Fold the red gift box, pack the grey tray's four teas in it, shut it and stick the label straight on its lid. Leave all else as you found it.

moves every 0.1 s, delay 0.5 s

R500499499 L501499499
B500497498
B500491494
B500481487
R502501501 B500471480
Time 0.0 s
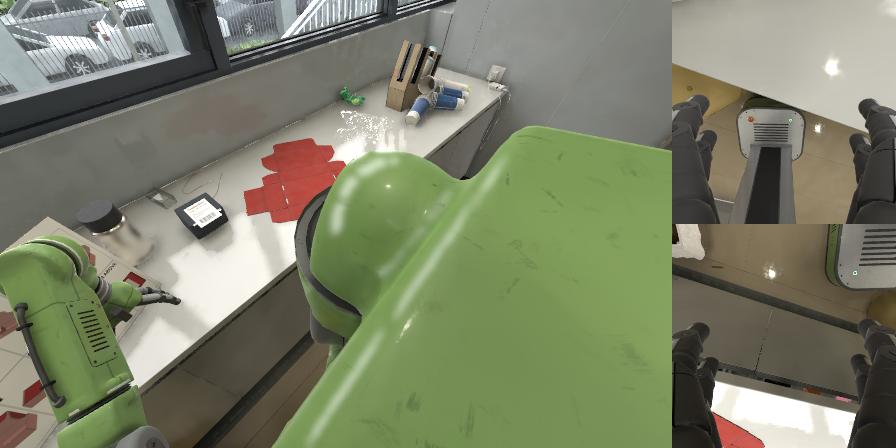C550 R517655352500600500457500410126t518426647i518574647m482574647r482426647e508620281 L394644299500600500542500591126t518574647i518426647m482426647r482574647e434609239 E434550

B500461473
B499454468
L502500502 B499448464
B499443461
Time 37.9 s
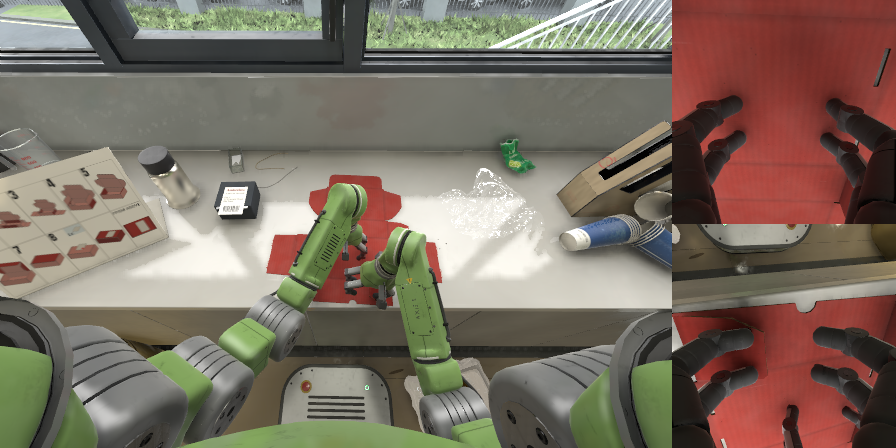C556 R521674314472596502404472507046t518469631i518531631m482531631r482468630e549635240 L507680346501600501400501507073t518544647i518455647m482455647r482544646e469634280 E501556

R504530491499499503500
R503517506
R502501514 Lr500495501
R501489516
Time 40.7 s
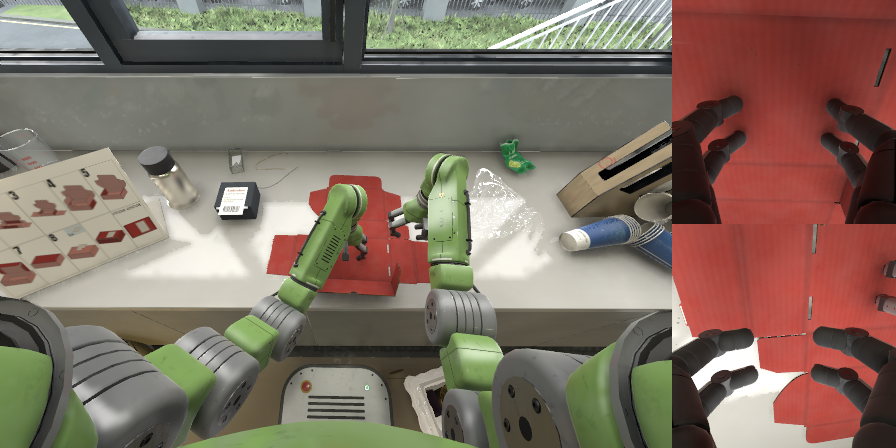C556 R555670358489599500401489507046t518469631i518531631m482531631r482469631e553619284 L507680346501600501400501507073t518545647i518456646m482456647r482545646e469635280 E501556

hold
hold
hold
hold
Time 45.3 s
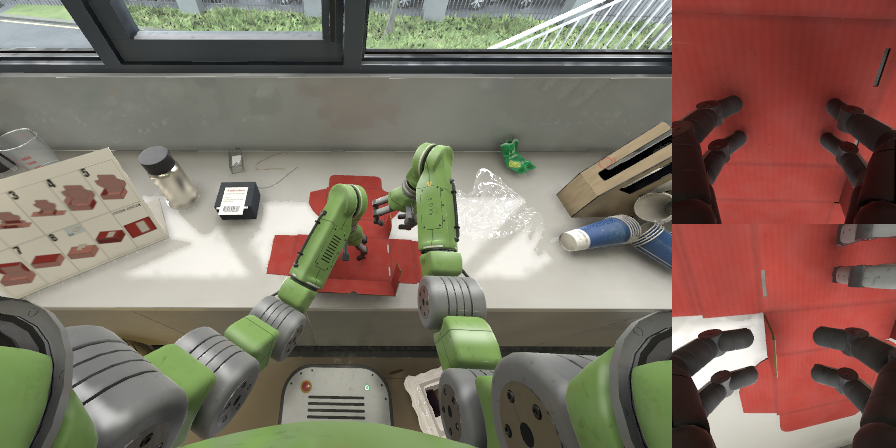C556 R547664360479598502402479507046t518469631i518531631m482531631r482469630e552618284 L507680346501600502400500506073t518544647i518456647m482456647r482544647e469635280 E501556

R529531467499500495500
R521535472499500496500 Li500493501
R511525484
R504511494
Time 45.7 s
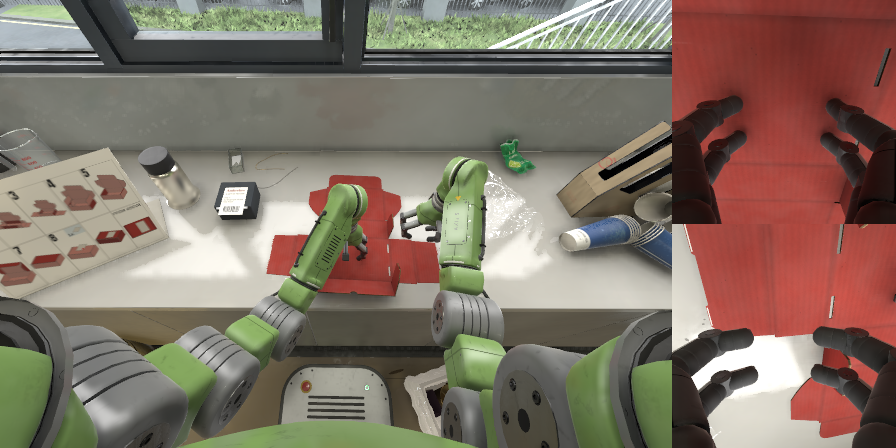C556 R566669349485599502401485507046t518469631i518531631m482531631r482469630e556620275 L507680346500600502400500506073t518544647i518456646m482456647r482545647e469636280 E501556

hold
R500501501
R500502501 Lr500494501
R499508502
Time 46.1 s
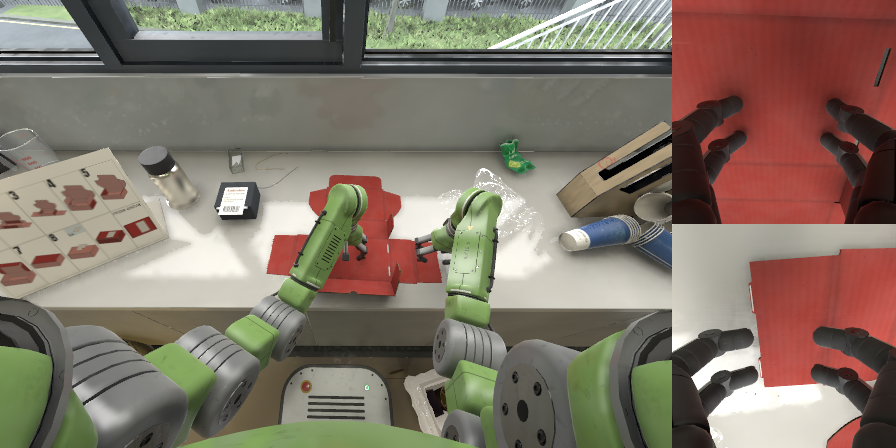C556 R574681337490600501401490507046t518469631i518531631m482531631r482469630e555626265 L507680346500600502400500506073t518544647i518456647m482456647r482544647e469636281 E501556

R497513502
R494511502
R493505502500499500500
R494501501500499501500
R496500501500500503500
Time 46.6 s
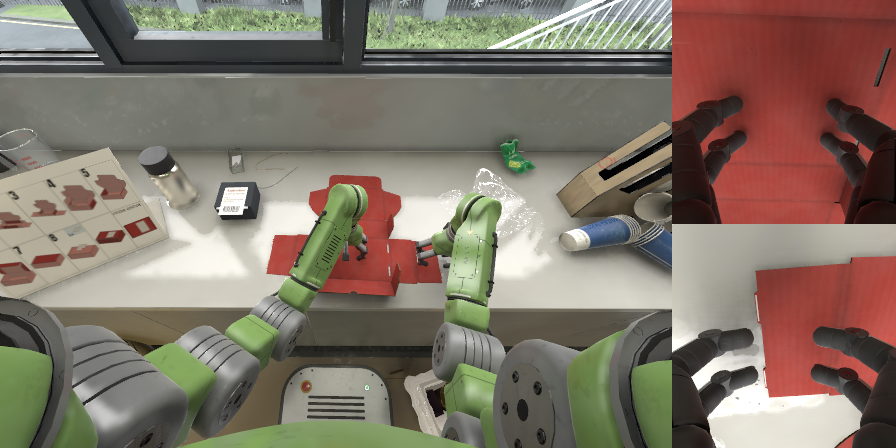C556 R575682337491600501401491507046t518469631i518531631m482531631r482469630e555627265 L507680346500600502400500506073t518544647i518456646m482456647r482544647e469636281 E501556

R497497501500500507500
R498493501500500511500r500501501
R498487501500500514500t500503499
R497482501501500516500t500504498r500503500
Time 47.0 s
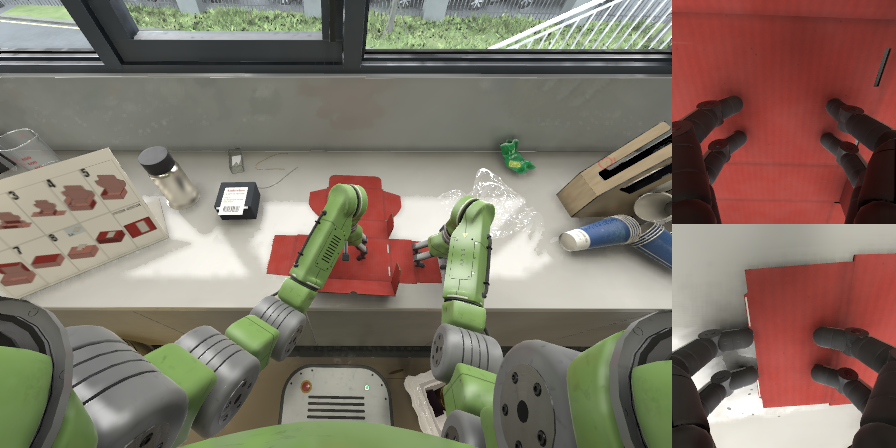C556 R573685338491600501401491507047t518468631i518531631m482531631r482468630e555627265 L507680346501600502400500506073t518544647i518456646m482456647r482544647e469636281 E501556

R494478501501500515500t500505498
R489475502500500512500t500506498r500505500 Li500492501r500493501
R481475502500500507500t500507498r500505499
R474477502r500505499
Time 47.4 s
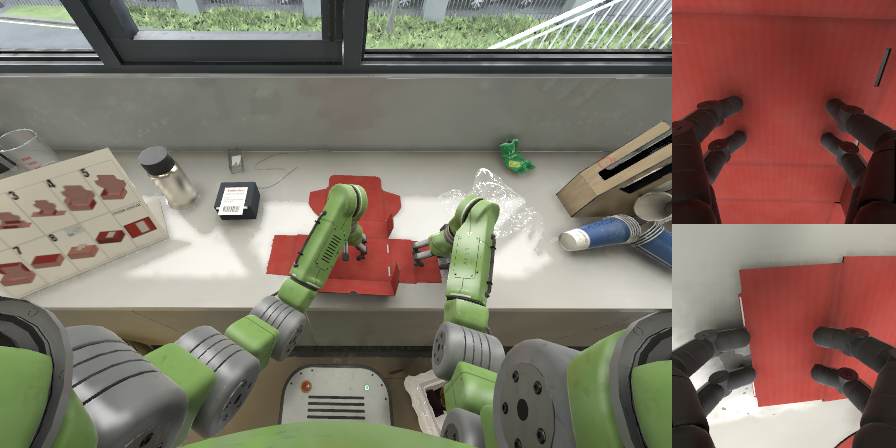C556 R572682338481598501402481507049t519466632i518531631m482531631r482467631e557626266 L507680346501600502400500506072t518544647i518456646m482456647r482545647e469636281 E501556

R468482502499500502500t500506499r500506500 Li500491501r500492500
R470487502r500504500
R492491501t500499501
R519496501t500497501r500500501
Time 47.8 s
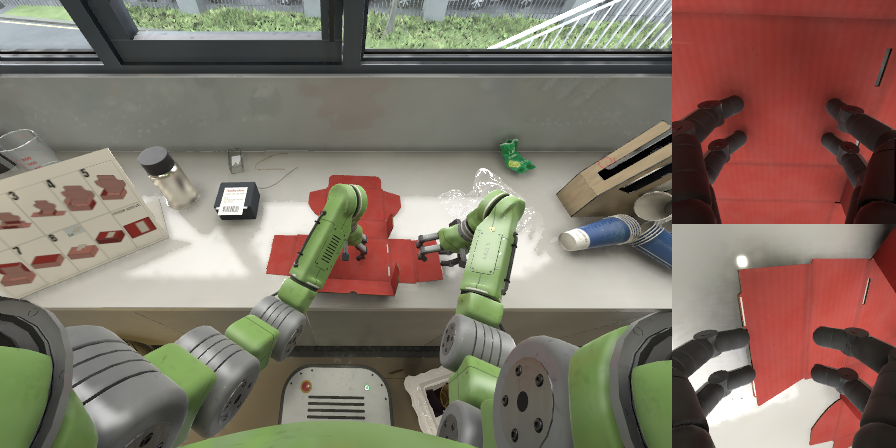C556 R569673338464593503407464506048t519467631i518531631m482531631r482467631e558623267 L506680346500600502400500506072t518544647i518457646m482456647r482545647e468636281 E501556

R535510500t500497501r500498501e512495506 Lr500493501
R537529499500500500500r500497501e511502504
R527543499500500496500t500499500r500498500 Lt501501500
R516546500500500493500
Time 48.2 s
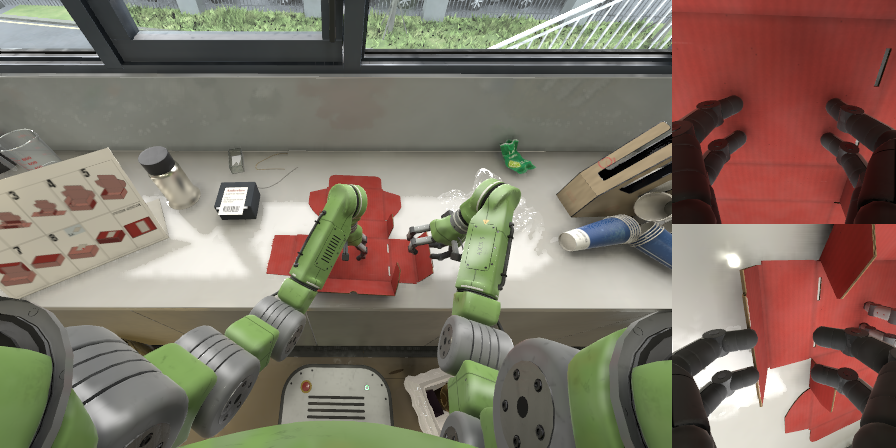C556 R559665338463593503407463507042t519473629i518531631m482531631r482471630e557621266 L507680346501600501400501507073t518544646i518455646m482455647r482544646e469636281 E501556

R506531500500500494500
hold
R500502501 Lr500493501
R500501501500500499500 Lt499500500r500493502
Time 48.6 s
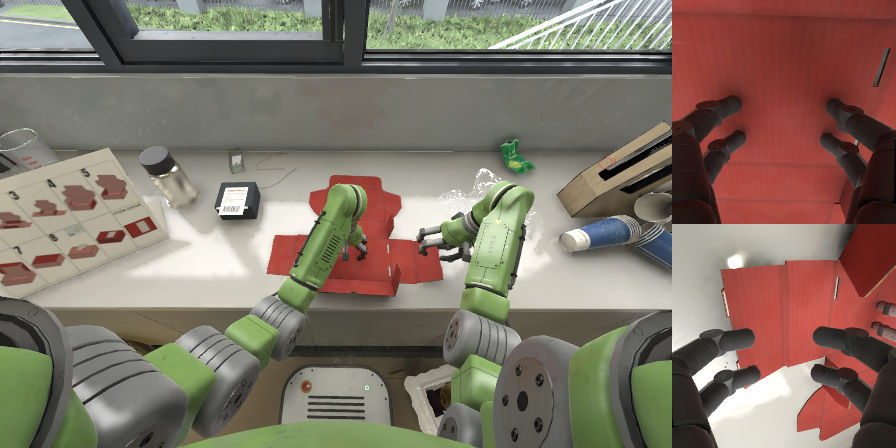C556 R572672338463593502407463507045t519470631i518531631m482531631r482470631e561622268 L507680346501600501400501507073t518544646i518455646m482456647r482544646e469636281 E501556

R498501501
R485500502500500501500
R473498502500500502500
R473483502500500505500
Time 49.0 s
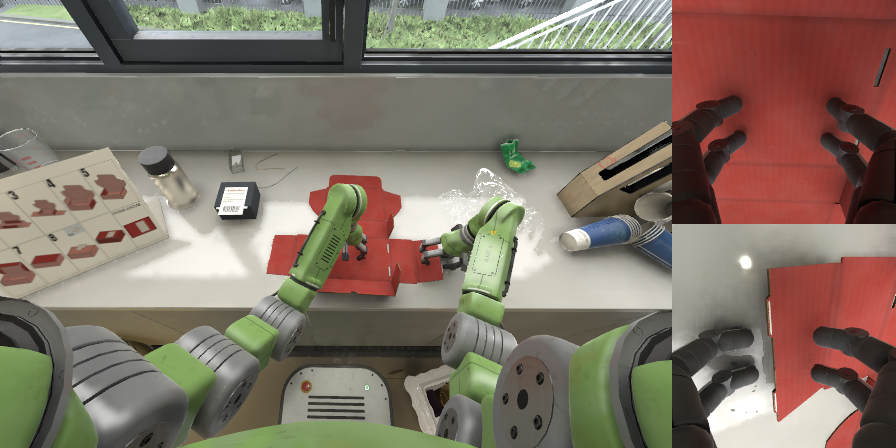C556 R575682337468595502405468507046t519469630i518531631m482531631r482469631e560625268 L507680346501600501400501507073t519544646i518455646m482456647r482544646e469636280 E501556

R480467502500500508500
R480455503500500508500
R474454502500500507500 Li500493501
R467458503500500505500
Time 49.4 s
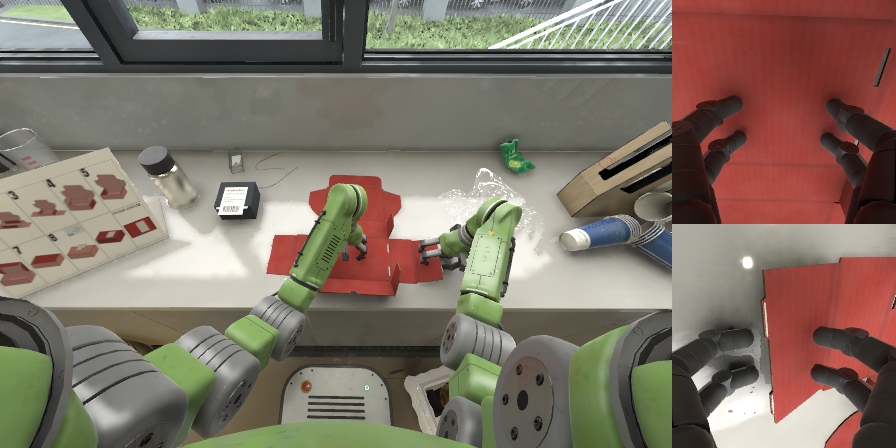C556 R571682338468595502406468507046t519469630i518531631m482531631r482469631e558626267 L507680346501600502400500506073t518544646i518456646m482456647r482544647e469636281 E501556

R461465503500500504500 Lr500493501
R456473504
R453481504
R451491504
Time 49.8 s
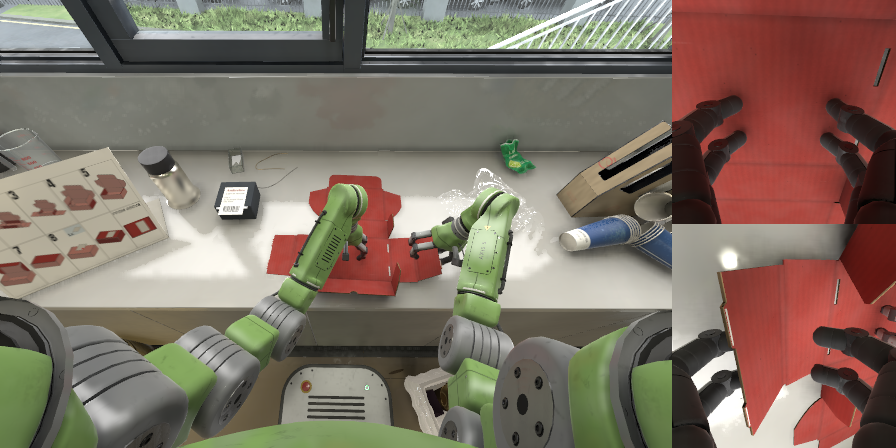C556 R561668338460592503409460506046t519469631i518531631m482531631r482469631e557621266 L507680346500600502400500506073t518544646i518456646m482456647r482544647e469636281 E501556

R454496503500500501500
R480491502506503501500
R509481502512506500500
R523478509515507499500e503504485 Lr500494501
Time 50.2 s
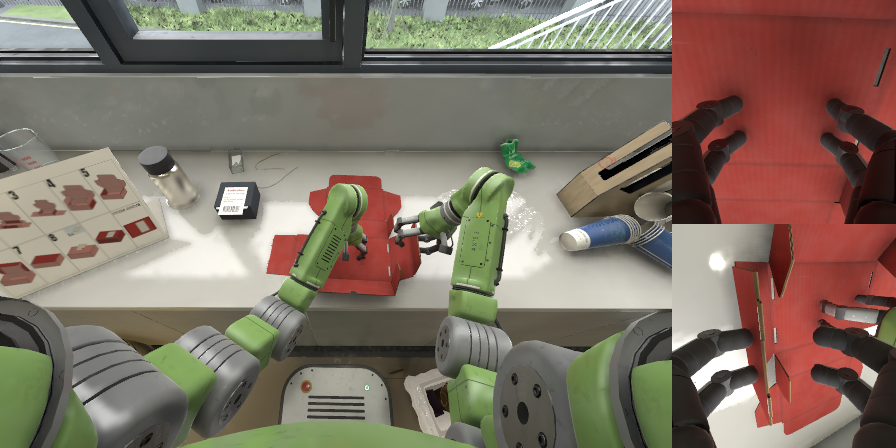C556 R545654339457590504410457506047t519468631i518531631m482531631r482469631e553619266 L507680346500600502400500506073t518544646i518456647m482456647r482544647e469636281 E501556

R520482520514506498500e503501496
R506493538508504497500e502497520
R494503553501501495500e500494543 Le499503497
R487510560498499494500
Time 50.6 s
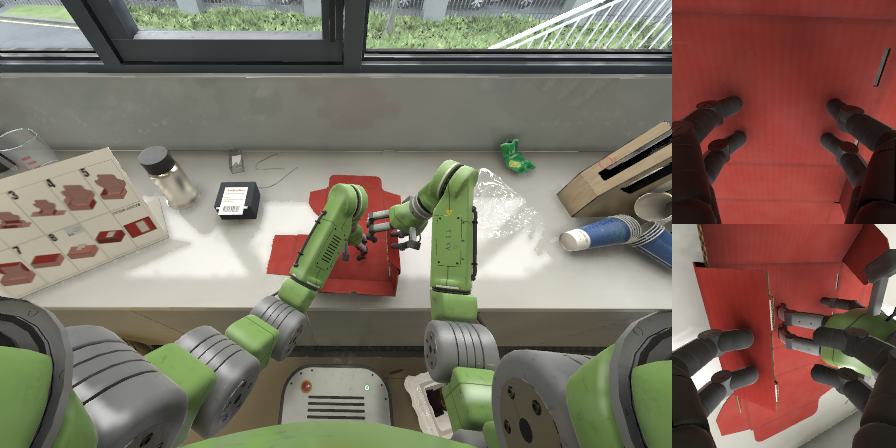C556 R533650340457590510410457506046t519469630i518531631m482531631r482469631e551623263 L507680346501600501400500506073t518544646i518455646m482456647r482544647e469635280 E501556

R487514560498499493500
R491524555500500492500
R496534550503501491500
R499542546504502491500
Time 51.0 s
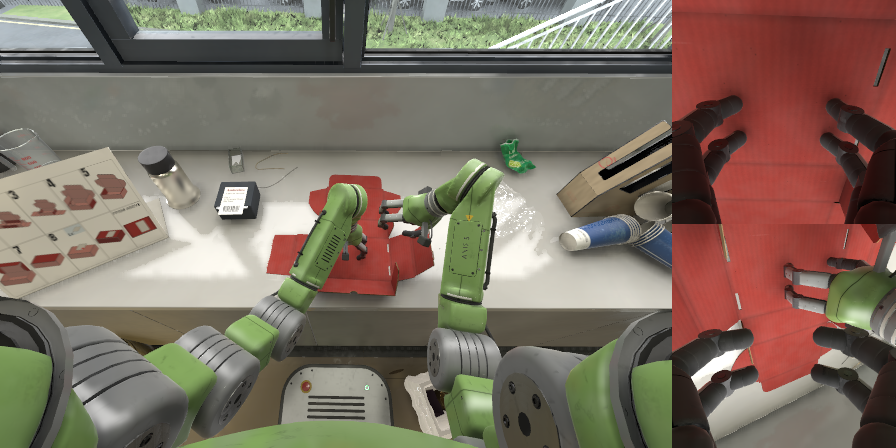C556 R538644352462589526409459506046t519469630i518531631m482531631r482469631e551621271 L507680346501600502400501507073t518544646i518455646m482456647r482544647e469635281 E501556

R499542541505502492500
R500528526504501495500
R500512510
hold
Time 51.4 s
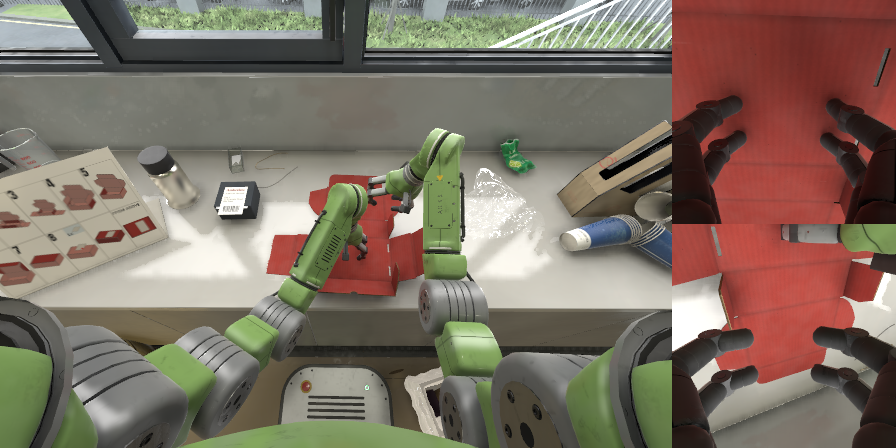C556 R534652374471593522405469506046t519469630i518531631m482531631r482469631e550618289 L507680346501600501400501506073t518544646i518455646m482456647r482544646e469635280 E501556

R501501500 Lr500495501
R501504500
R500517495
R499529490
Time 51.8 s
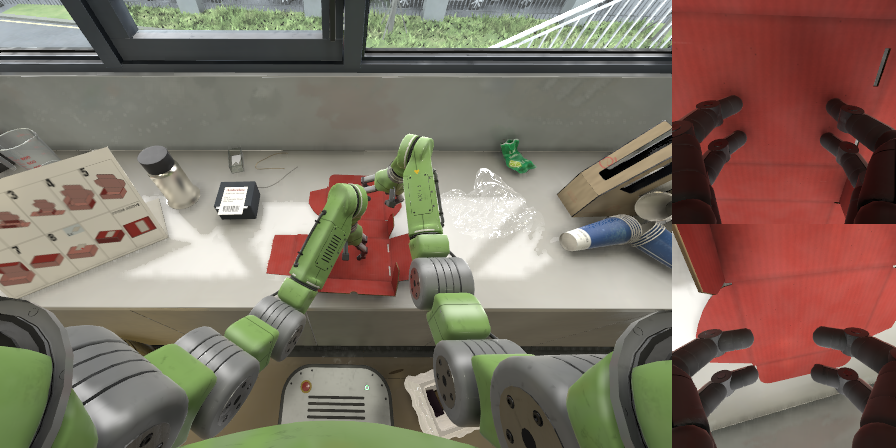C556 R534665388479594526403477506046t519469630i518531631m482531631r482469631e548618295 L507680345501600501400501506073t518544646i518455646m482456647r482544646e469635280 E501556

R499524486 Li500494502
R500510486
R500494487 Lr500495502
R500486485500500502500
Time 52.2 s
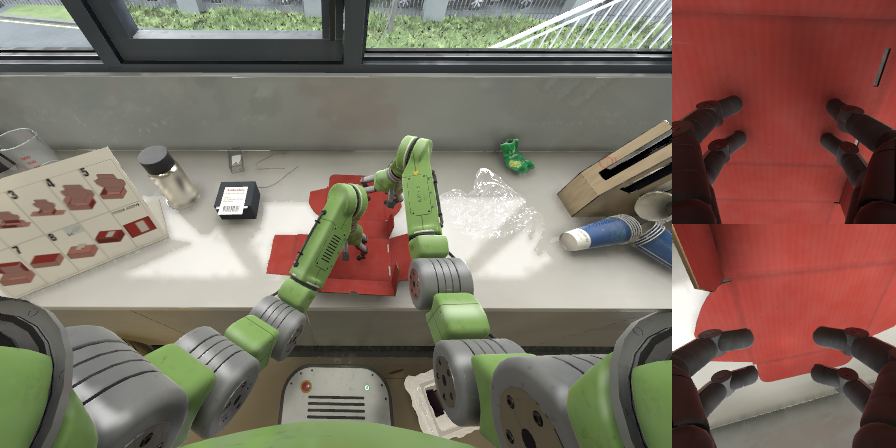C556 R534666388479594528403477506046t519469630i518531631m482531631r482469631e548619294 L507680346501600501400501507073t518544646i518455646m482456647r482544646e469635280 E501556

R499480478501501504500 Li500493501
R500478471503502506500
R500481464504502507500
R499486459503502507500 Lr500494501
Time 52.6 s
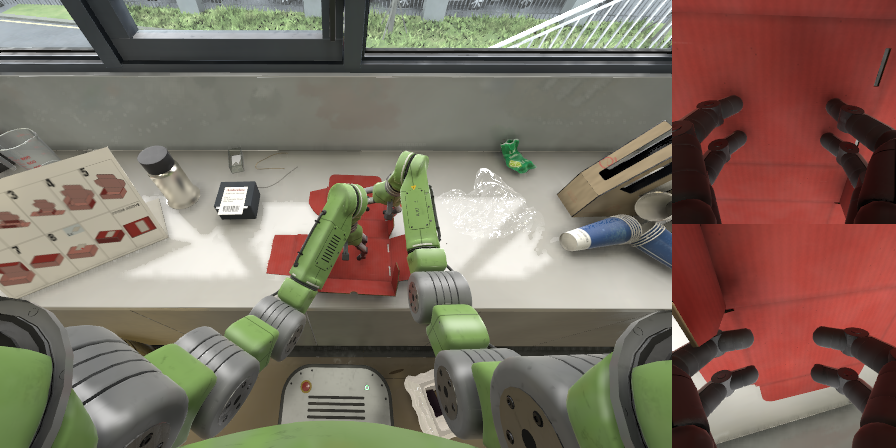C556 R534673382480594528403477506046t518469630i518531631m482531631r482469631e548623288 L507680346501600501400501507072t518544646i518456647m482456647r482545646e469635280 E501556

R498496457502502505500
R498505459502501503500t500499501 Li500493500
R498514463
R499517470t500498501
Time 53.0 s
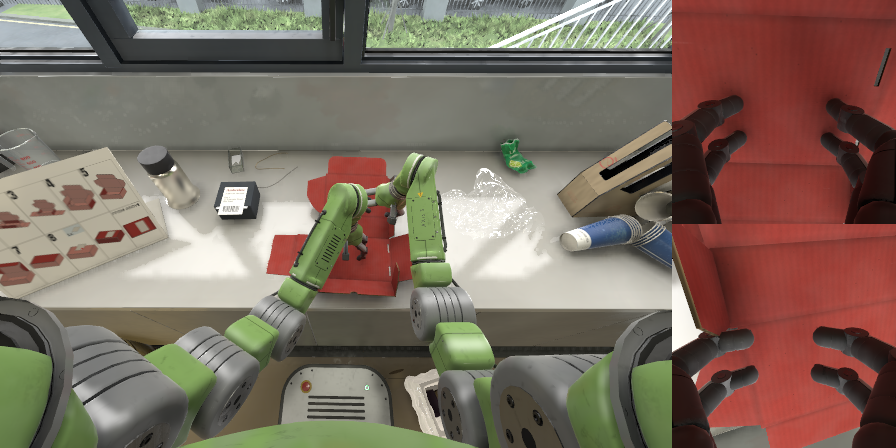C556 R534664373475591532404471506046t518469630i518531631m482531631r482469631e549627277 L507680345501600501400501507072t518544646i518456647m482456647r482545647e469635280 E501556

R499513482
hold
R500504501
Li500494501
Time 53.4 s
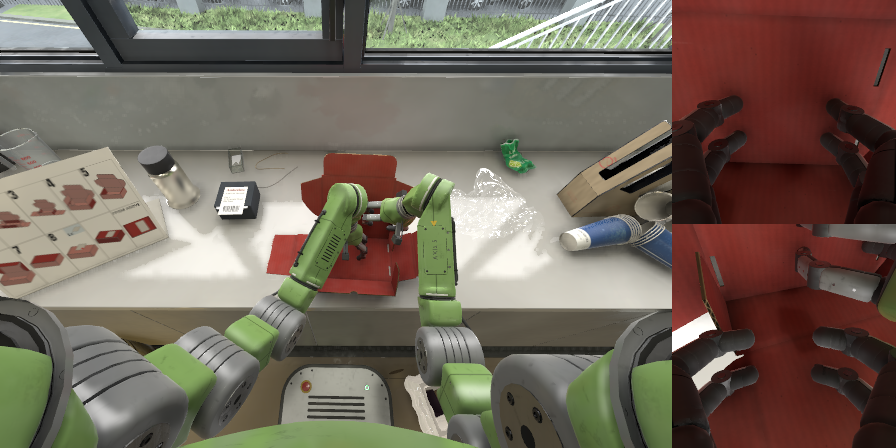C556 R533662357471588537406466505045t518470630i518531631m482531631r482469631e549632260 L507680346501600501400501507073t518544646i518455647m482456647r482544646e469635281 E501556

L499509497t500497496i500501497m500503497r500495497
L496492495t500492491i500509489m500508489r500491489
L493472493t500489487i500514485m500512485r500488485
R499503500500500501500 L492454494t500488492i500508499m500505499r500496499
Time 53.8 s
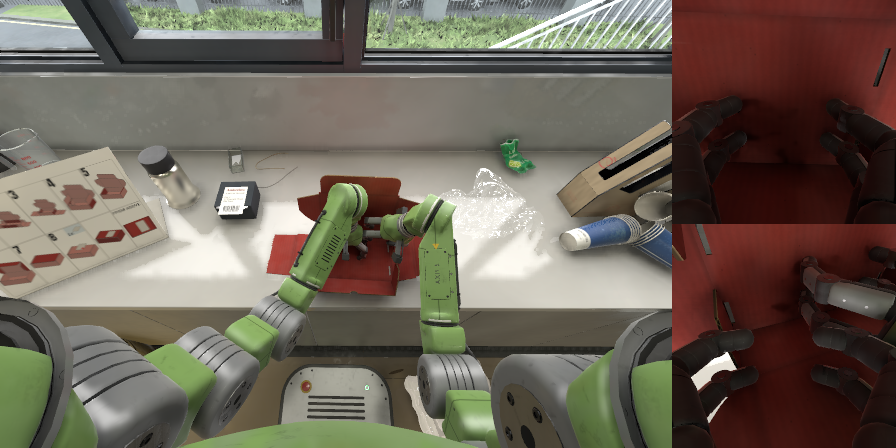C556 R532665351471588537406466506046t518469630i518531631m482531631r482469631e548633255 L507680346501600502400500507073t518544646i518455646m482456647r482544646e469635281 E501556

Ri500501500 L492452492500500498500t500501502i500500499m500498499r500502499
R498506498t501498501 L493456490504501493500t500502500i500502495m500497495r500498495
Ri500504501 L490468487507500489500i500502493m500496493r500498493e483496481
Ri500503501 L489478487509499486500t500497493i500503495m500500494r500497495e479507474
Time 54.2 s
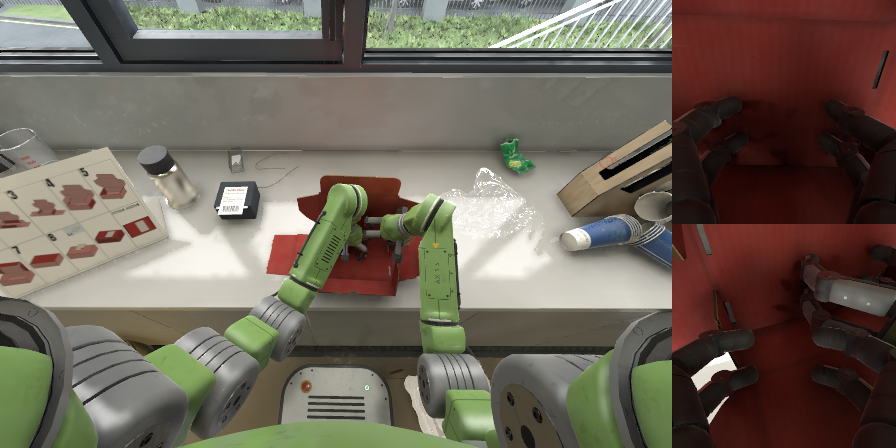C556 R532665350471589536406466506045t518470630i518531631m482531631r482469631e548633254 L505678344500600501400500507061t518538640i518461640m482462640r482536640e468635279 E501556

Ri500501500 L488482487509499485500t500494496i500504499m500503499r500496499e479510471
L488487484509499485500t500488496i500517494m500517494r500483494
Rt500499501 L490491481510498486500t500500499i500500499m500500499r500500499
L492497474512497489500m500496500
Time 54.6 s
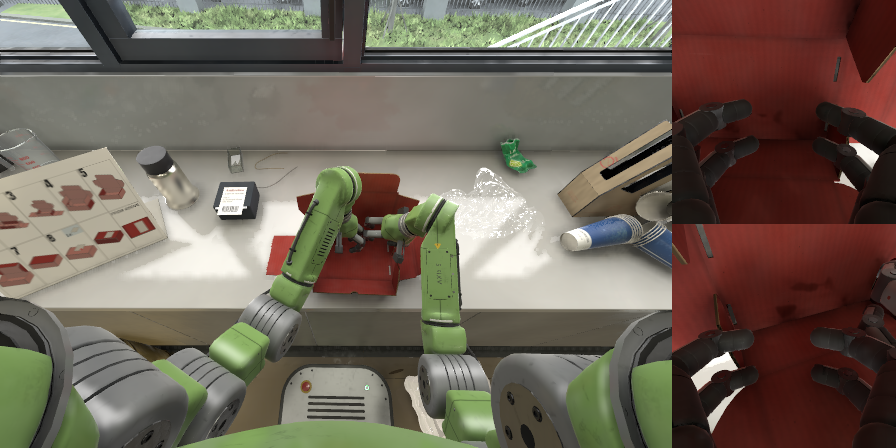C556 R532665350470588536406465506045t519469630i518530631m482531631r482469631e548633254 L502661341506600504400506506051t518535637i518468634m482469634r482532634e464631275 E501556

L494502466514496493500i500491502r500509502
L496511468513496496500
R500504499t499499501 L498520477511496498500
R500505499 L500519496505498499500
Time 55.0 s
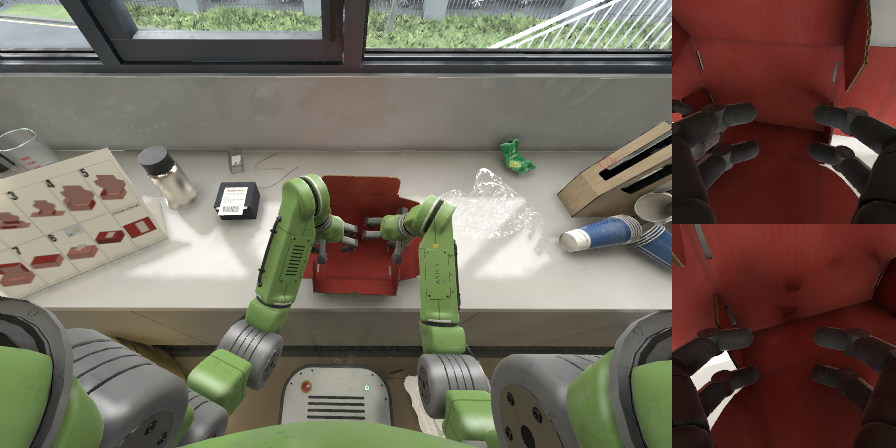C556 R532666350471588536406466507047t519468630i518531631m482531631r482469631e548633254 L498654335527595517404526506033t518526631i518477629m482477629r482523629e456637263 E501556

R500505499 L501510513499500499500
R500505499 L501505524492503500500
R500505500t499499502 L502504527487505501500
R500505500 L502508529484506501500
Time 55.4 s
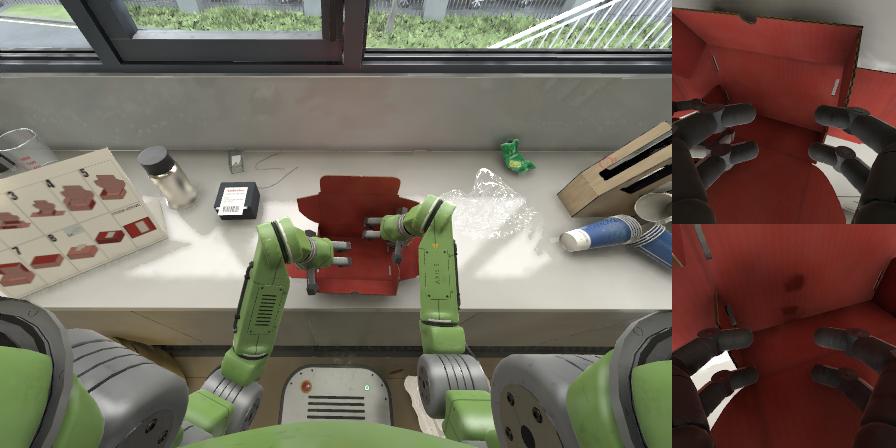C556 R532666350471588536406466507047t519469631i518531631m482531631r482469631e548633254 L495656324534587535406534507046t518532631i518469630m482470630r482531630e447643241 E501556

Rt500499502 L502511529482507501500t501501501
L502515528482507501500
L502517525483506500500
L502516516488504499500t500502502
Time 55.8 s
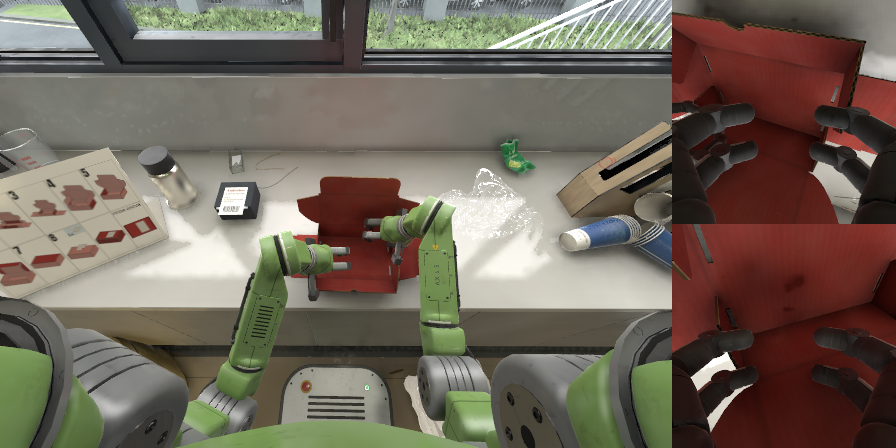C556 R532666350471588536406466507047t518469631i518531631m482531631r482469631e548633254 L496660329535588531406534507045t518530630i518469630m482469630r482531630e451643251 E501556

L502513506495502497500t500503502
L502509500
Lt500503502
Rt500497501
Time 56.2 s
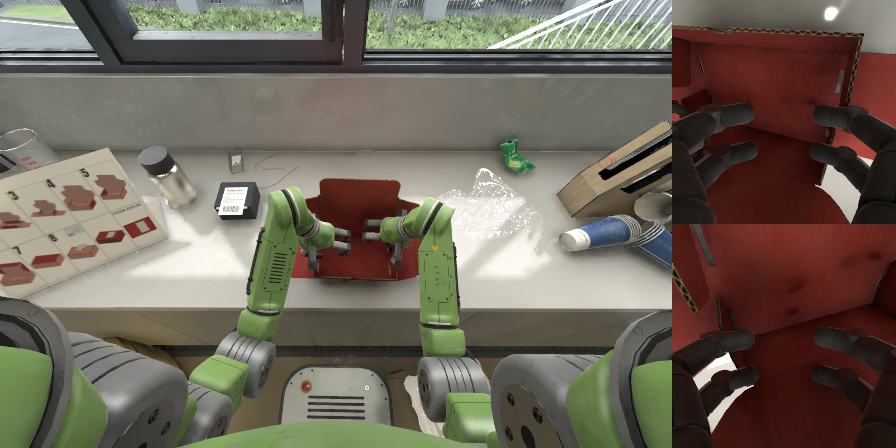C556 R532666349471589536406466507046t518470631i518531631m482531631r482469631e548633253 L497664340534594506406533507044t519530629i518469630m482469630r482531630e457638272 E501556

Lt500504502
R500503501
R502493506495497501500
R506479511489494501500 Lt500504503
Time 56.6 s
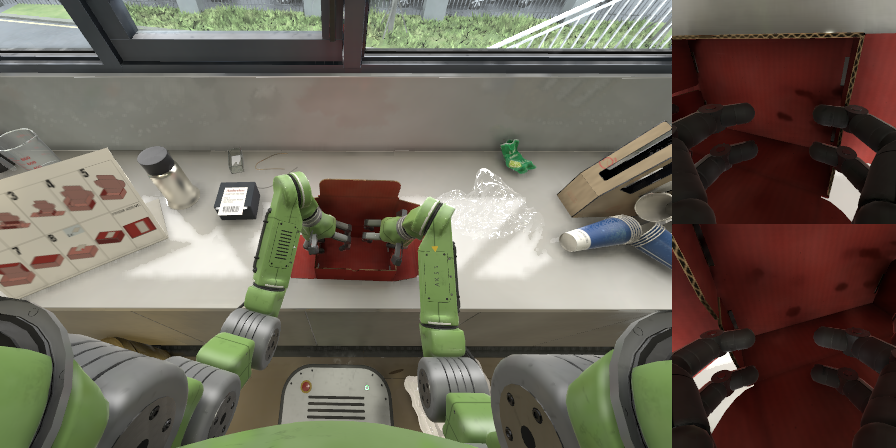C556 R532666349471589536406467507046t518470631i518531631m482531631r482469631e548633253 L498667343535594498407535507045t519530630i518469630m482469630r482531630e457636276 E501556

R519468507489494503500t501499501
R535466496493496505500t500501499
R549471484498499507500
R556477478502501507500i500498500m500498500r500502500e515488490 Lr500503502e498504496
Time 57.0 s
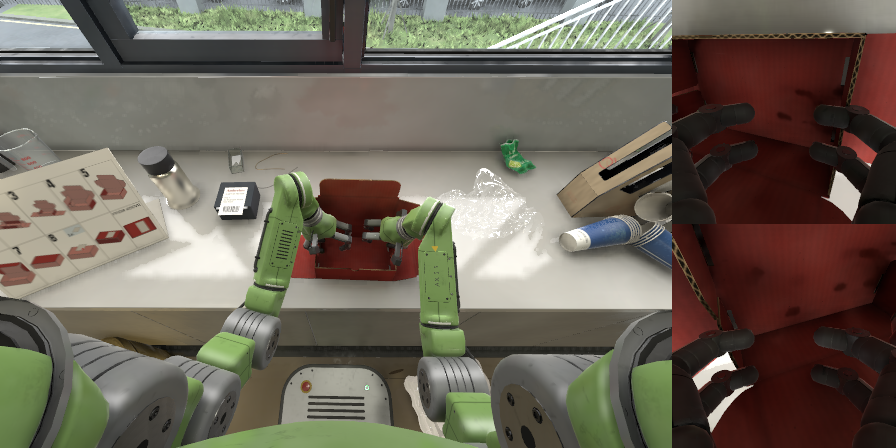C556 R532666350471589534406467507047t518469631i518531631m482531631r482469631e548632255 L498667343534594498406534507045t519530630i518469630m482469630r482531630e457636276 E501556

R560488478501501506500t500506500i500493500m500492500r500507500
R562499482498499505500t500511500i500488500m500488500r500512500 Lr500503502
R558514488495497504500i500488500m500488500r500512500 Lr500503502
R551527491492495502500t500510500i500493500m500495500r500505500 Lt500502501
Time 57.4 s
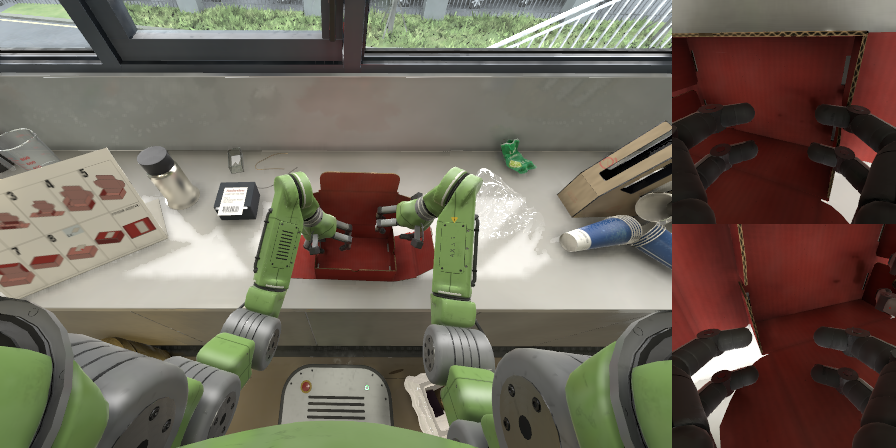C556 R545653348463590523408461505047t518468631i518531631m482531631r482469631e552626264 L498667343534594499406534507046t519531631i518469630m482469630r482529629e457637275 E501556

R533539494488494501500i500495500m500495500r500505500
R514546497485493500500t500498498i500494497m500494497r500506497 Lr500504502
R501535499489494499500t500496500i500499500m500499500r500501500
R498516499495497499500t500502500i500499500m500499500r500501500
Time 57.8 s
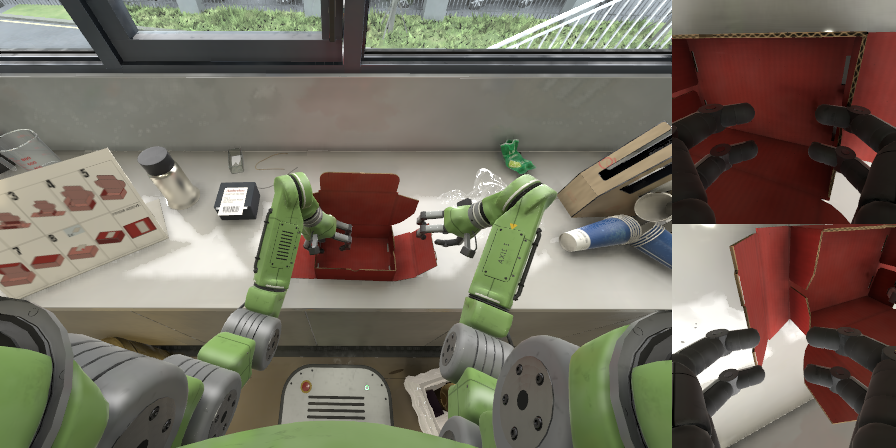C556 R568652341455587522412453504028t518478631i518521631m482521631r482479631e560621263 L498667343534594499406534508046t518532631i518469630m482469630r482530630e457637275 E501556

Rt500506498i500492497m500492497r500508497
Rt500502500i500500501m500499501r500500501 Lt500501501r500504502
Rt500502499i500497499m500497499r500503499
Rt500500501i500504502m500504502r500496502 Lt500501501
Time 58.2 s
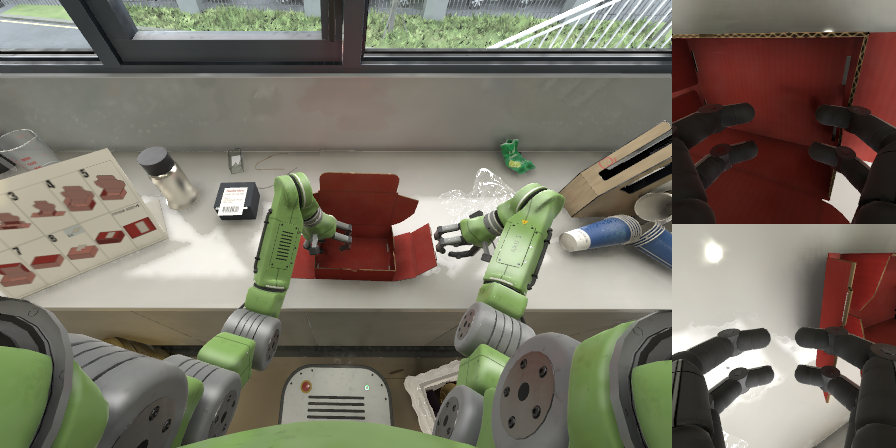C556 R576669339452588503412452504020t518480630i518515629m482515630r482485629e565619271 L498667343534594499406534507047t518532631i518469630m482469630r482530630e457637275 E501556

R499499500 Lt500501501
hold
Lt500501501
R499499500 Lt500500501
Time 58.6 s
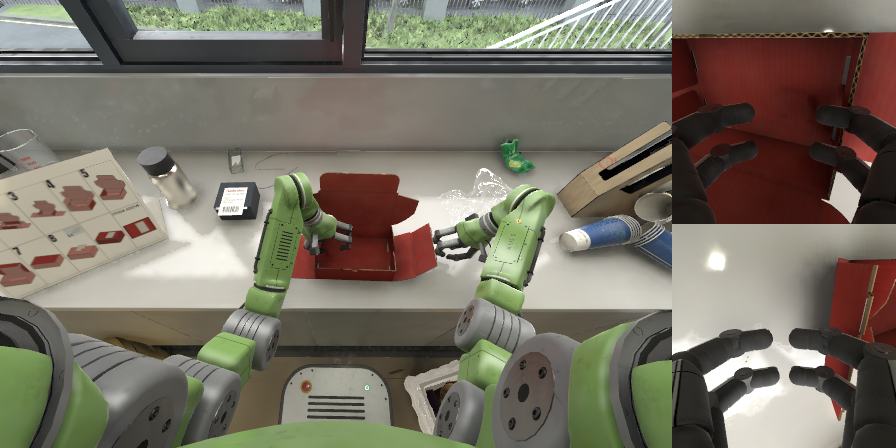C556 R577669338453588502412453504013t518484630i518513629m482513630r482487629e566619272 L498667343534594499406534507046t518532631i518469630m482469630r482531631e457637275 E501556

hold
hold
R496499499 Lr500504502
R480496500 Lt501501501
R462493500
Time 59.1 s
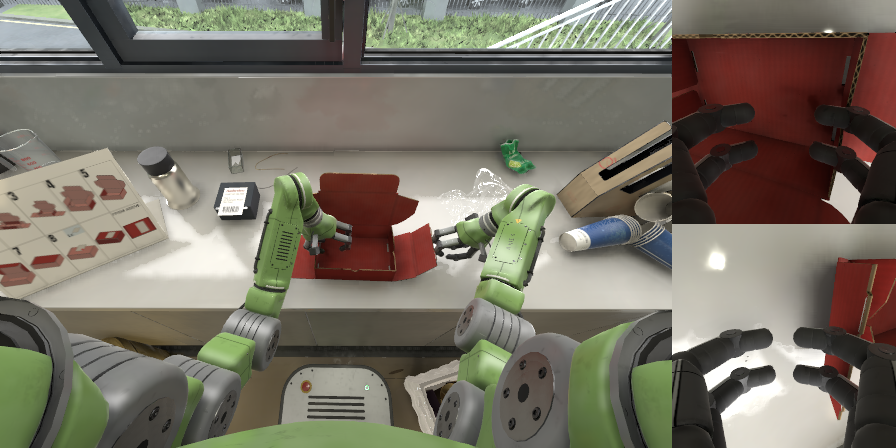C556 R577669338453588502412453504016t518484630i518516630m482515631r482484630e566619272 L498667343534594499406534507046t518531631i518469630m482469630r482531631e457637275 E501556

R449491501 Lt501502501
R445490501
R444493502500500500500
R445498502
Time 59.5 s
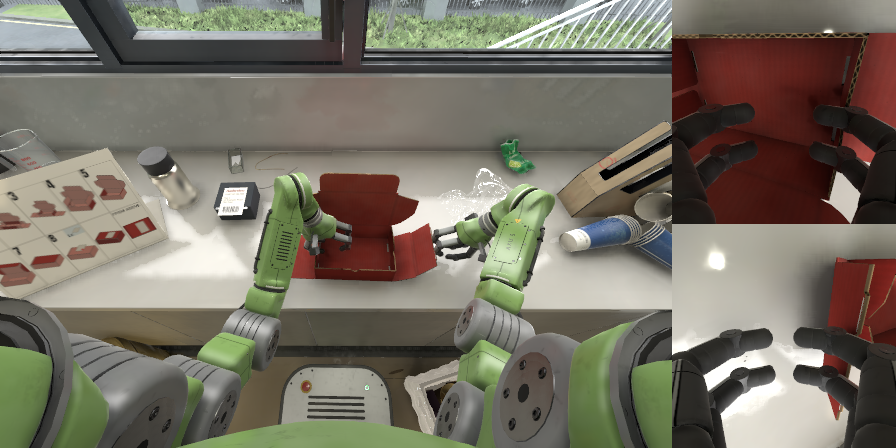C556 R574668339453588502412453505016t518484630i518516630m482515631r482484630e564620271 L498667343534594499406534507045t518530631i518469630m482469630r482531631e457637275 E501556

R460503501e489508494
R476506500e494504495 Lt500503501
R489508500m500501500
R493511500m500503502 Lt499502501r500503501
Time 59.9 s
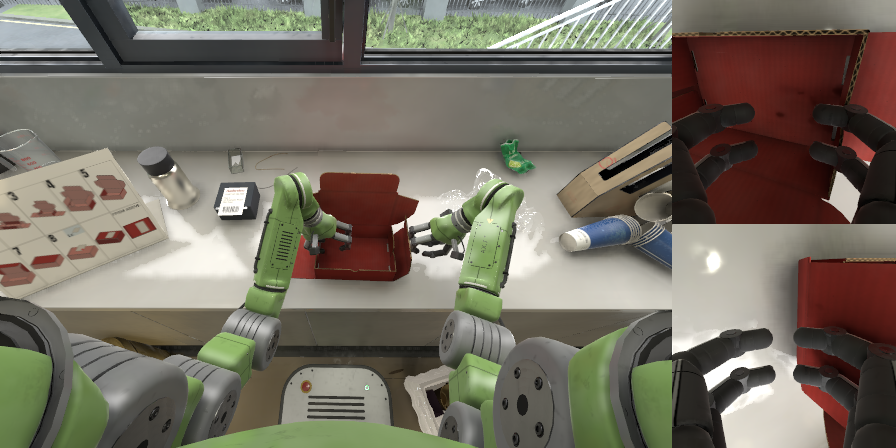C556 R553665340454589502412454505016t518484630i518516630m482515631r482484630e556623267 L498667343534594499406534507045t519530631i518469630m482469630r482531631e457637275 E501556

R494514500i500504503m500504503
R495516499i500504504m500505504
R497513499i500504505m500505505
Rt500501500i500502504m500503504r500501500
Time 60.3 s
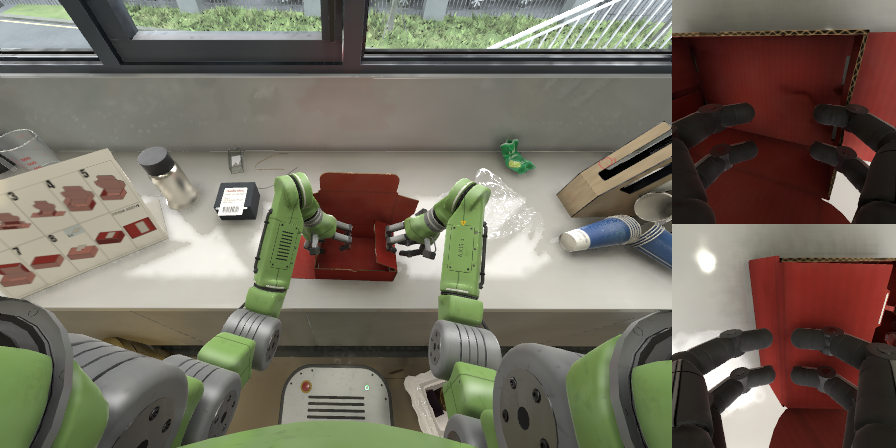C556 R541667340453588503412453505013t518484630i518513628m482512628r482484630e553626265 L498667343534594499406534507046t519531631i518469630m482469630r482532631e457637275 E501556

R499507499i500501502m500501501
Rt500503499i500495497m500495497r500504498 Lr500501500
Rt500504499i500492496m500492496r500505498
R499503499i500492496m500492496
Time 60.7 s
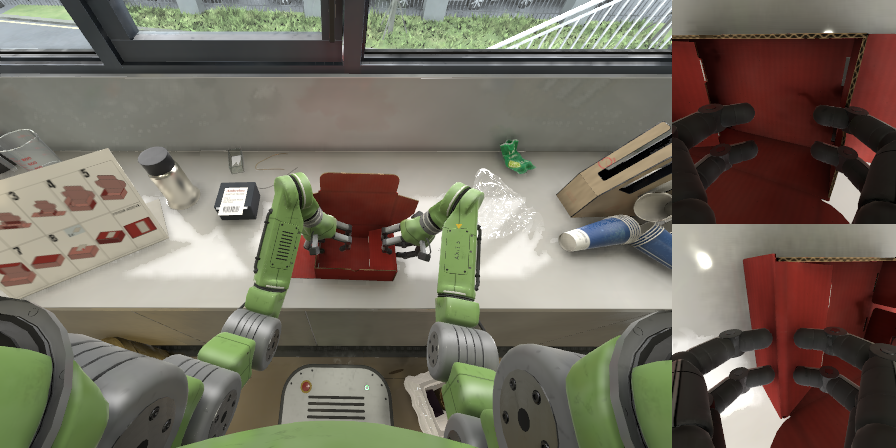C556 R540669341453588503412453504018t518483630i518517630m482517630r482483631e553627265 L498667343534594499406534507045t518530631i518469630m482469630r482532631e457637275 E501556

R501494499t500503500 Lt501502502r500501501
R505484499
R510483499 Lr500501501
R513489499t500503499i500498500m500497500r500504499
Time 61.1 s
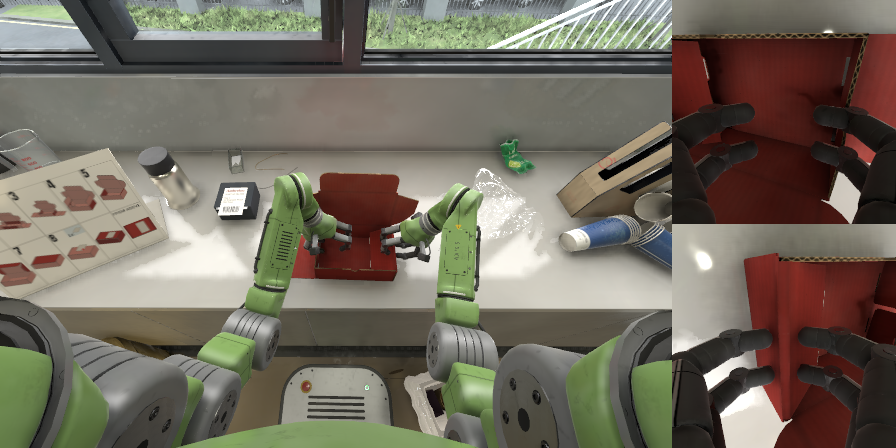C556 R540670341453588503412453504019t518484629i518519631m482519631r482484630e553627265 L498667343534594499406534507045t518530631i518469630m482469630r482532631e457637275 E501556

R510495499t500498501i500504503m500504503r500497502
Lt500503501
Rm500505503
R499501500m500504502
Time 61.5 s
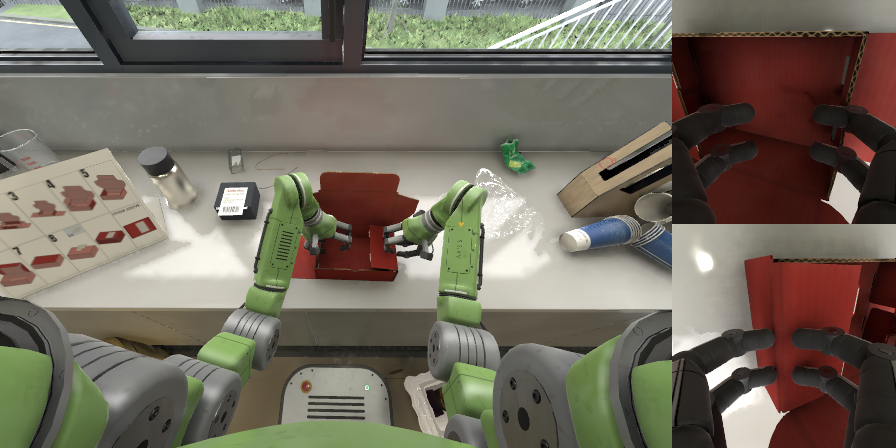C556 R542666340453588503412453505010t518487630i518512628m482512628r482487629e553625265 L498667343534594499406534507045t519530631i518469630m482469630r482530630e457637275 E501556

R496502500 Lr500503502
R493504500
R491505500
R490507500
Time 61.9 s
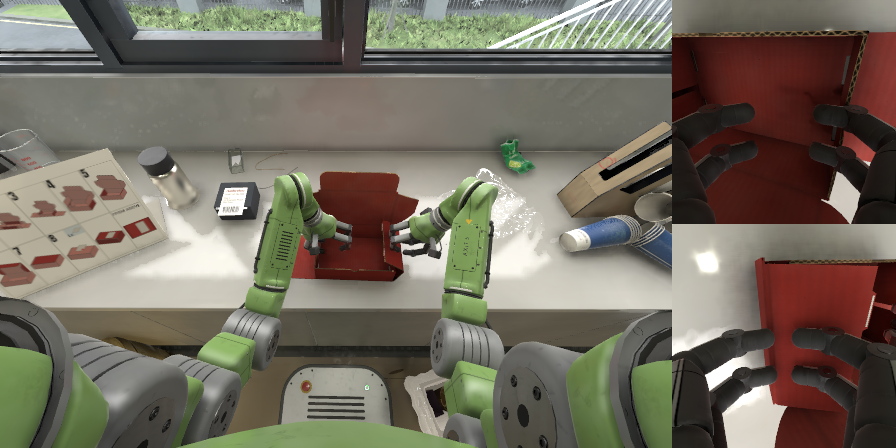C556 R545664340453588502412453505014t518485631i518515630m482515630r482485631e554624266 L498667343534594499406534507046t519531631i518469630m482469630r482530630e457637275 E501556

R492508500
R494511500m500499501 Lt500501501
R496514500m500498500 Lr500503502
R497516499t500497502i500499500
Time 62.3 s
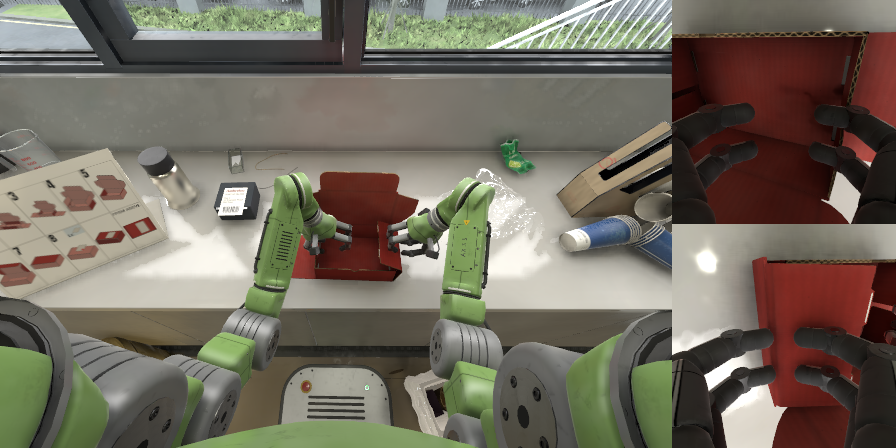C556 R543666340453588502412453505015t518485631i518516630m482517631r482485631e553625265 L498667343534594499406534507046t518531631i518469630m482469630r482530630e457637275 E501556

R497514499t500495504m500496499r500495504
Rt500494506i500497500r500493506
Rt500493507m500495498r500492507 Lr500502501
Rt500492508i500496499r500491508
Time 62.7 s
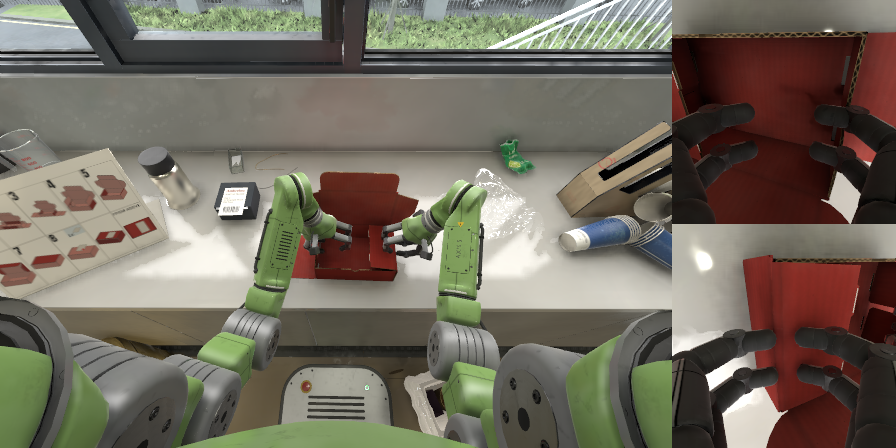C556 R541668341453588503412453504014t518488627i518517631m482519632r482488627e553627266 L498667344534594499406534508045t518531631i518469630m482469630r482531631e457637276 E501556

R497510499t500491509m500495498r500490509
R500502499t500490510i500496499m500495498r500489510
R503493499t500489510i500496499r500488510 Lr500502500
R509492499t500489509r500488509
